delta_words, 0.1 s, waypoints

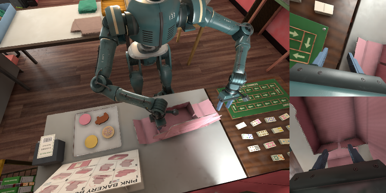R 63 747 252, 2 100 -1, 29 -2 -96, 61. L 488 783 364, 0 93 -36, -96 -10 -27, 60. Base. Camera 831, -1 87 49, 100 1 0

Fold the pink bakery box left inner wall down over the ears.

R left 1 down 10 away 1 tipaway 1 open 1 L left 68 up 3 near 24 tipnear 10 ccw 1 tipleft 22 B500500500
